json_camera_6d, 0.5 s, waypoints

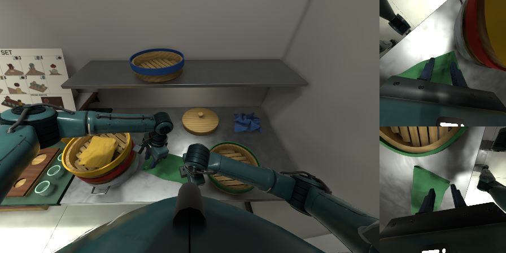R 3 198 559, -8 54 84, 27 82 -51, 38. L -165 146 585, -36 75 55, -60 -64 48, 39. Base. Head 0 46. Camera 611, 0 -70 -72
{"right": {"position": [0.003, 0.198, 0.559], "rotation": [0.959, -0.184, 0.215, 0.271, 0.819, -0.506], "gripper": 0.038}, "left": {"position": [-0.165, 0.146, 0.585], "rotation": [-0.713, 0.164, -0.682, -0.604, -0.639, 0.477], "gripper": 0.039}, "base": [0.000, 0.000, 0.000], "head": [-0.001, 0.800]}

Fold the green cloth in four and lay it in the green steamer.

{"right": {"position": [0.008, 0.183, 0.554], "rotation": [0.923, -0.270, 0.273, 0.378, 0.761, -0.527], "gripper": 0.038}, "left": {"position": [-0.146, 0.151, 0.574], "rotation": [-0.637, 0.346, -0.689, -0.729, -0.560, 0.393], "gripper": 0.039}, "base": [0.000, 0.000, 0.000], "head": [0.002, 0.798]}
